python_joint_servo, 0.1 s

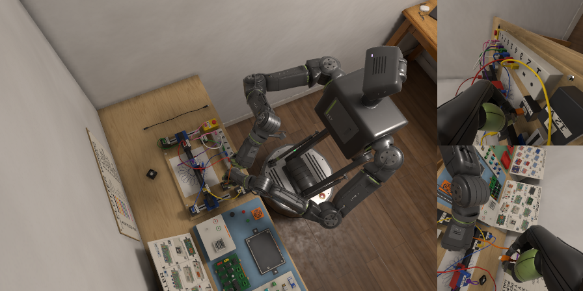R joints 85 15 -56 91 50 -93 -14, 573 -30 321, 47 -38 -80, 48 87 -14, 0, tips 15 37 124, 16 59 125, 7 45 62, -10 43 56, -22 42 51. L joints 55 19 -60 82 54 -49 -55, 601 -14 69, 63 0 -77, 4 100 3, 0, tips 14 -42 125, 16 -53 126, 7 -45 63, -10 -43 56, -22 -41 51. Torso joints 457. Base. Camera 823 289 1424, -19 -33 -92, -91 42 3
right.servo_j([1.475, 0.256, -0.982, 1.589, 0.867, -1.619, -0.245])
right.gripper.move(0.000)
right.move_thumb(0.015, 0.037, 0.124)
right.move_index(0.016, 0.059, 0.125)
right.move_middle(0.007, 0.045, 0.062)
right.move_ring(-0.010, 0.043, 0.056)
right.move_little(-0.022, 0.042, 0.051)
left.servo_j([0.951, 0.324, -1.039, 1.427, 0.944, -0.863, -0.968])
left.gripper.move(0.000)
left.move_thumb(0.014, -0.042, 0.125)
left.move_index(0.016, -0.053, 0.126)
left.move_middle(0.007, -0.045, 0.063)
left.move_ring(-0.010, -0.043, 0.056)
left.move_little(-0.022, -0.041, 0.051)
torso.move(0.457)
base.move(0.000, 0.000, 0.000)

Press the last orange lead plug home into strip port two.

right.servo_j([1.475, 0.254, -0.982, 1.584, 0.867, -1.617, -0.247])
right.move_thumb(0.017, 0.049, 0.120)
right.move_index(0.018, 0.047, 0.121)
right.move_middle(0.006, 0.045, 0.063)
right.move_little(-0.021, 0.042, 0.051)
left.servo_j([0.946, 0.317, -1.044, 1.391, 0.975, -0.865, -0.992])
left.move_thumb(0.016, -0.051, 0.122)
left.move_index(0.018, -0.042, 0.122)
left.move_little(-0.021, -0.041, 0.051)
